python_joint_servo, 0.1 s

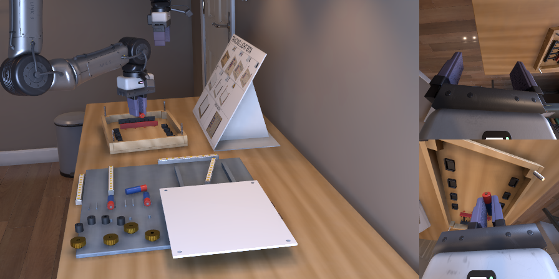R joints -6 19 -48 117 8 -98 96, 230 -84 100, 0 0 -100, -70 -71 0, 13. L joints 71 91 -121 135 51 -57 56, 222 405 230, 0 0 -100, 0 -100 0, 94. Torso joints 641. Base. Camera 595 -1625 521, -10 95 -31, 100 9 -3
right.servo_j([-0.102, 0.337, -0.840, 2.038, 0.144, -1.718, 1.683])
right.gripper.move(0.013)
left.servo_j([1.244, 1.583, -2.107, 2.353, 0.882, -1.003, 0.985])
left.gripper.move(0.094)
torso.move(0.641)
base.move(0.000, 0.000, 0.000)

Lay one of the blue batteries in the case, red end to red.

right.servo_j([-0.091, 0.189, -0.879, 1.956, 0.048, -1.755, 1.822])
right.gripper.move(0.000)
left.servo_j([1.245, 1.586, -2.106, 2.354, 0.885, -1.003, 0.981])
